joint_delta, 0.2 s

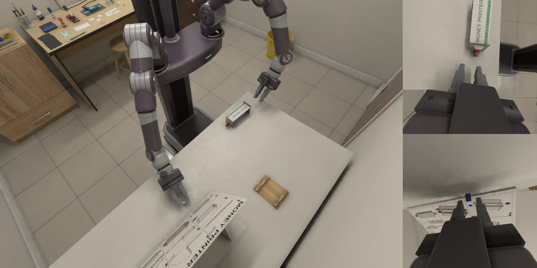R joints 39 47 66 36 133 36 26, 578 -481 30, 86 -14 -50, 16 99 0, 30. L joints 8 38 32 85 46 43 -141, 455 136 70, -4 -50 -86, -100 7 1, 26. Torso joints 702. Base. Camera 832 -545 863, -44 33 -83, 67 74 -6

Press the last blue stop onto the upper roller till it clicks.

R497510495493504498499500 B500500500
